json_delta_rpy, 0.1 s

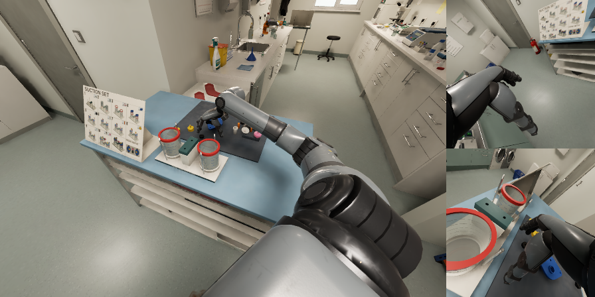R 633 -376 128, 0 2 -100, 86 50 1, 96, tips 17 -13 122, 29 106 124, 6 107 125, -13 40 67. L 371 481 398, 0 0 -100, -100 0 0, 96, tips 17 13 122, 29 -106 123, 6 -107 125, -18 -107 121. Base. Head -38 45. Camera 115 -51 623, 56 -44 -71, -62 -79 0

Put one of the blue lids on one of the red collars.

{"right": {"position": {"x": 14.1, "y": -11.1, "z": -12.8}, "rotation": {"roll": -0.3, "pitch": 0.3, "yaw": -2.1}}}
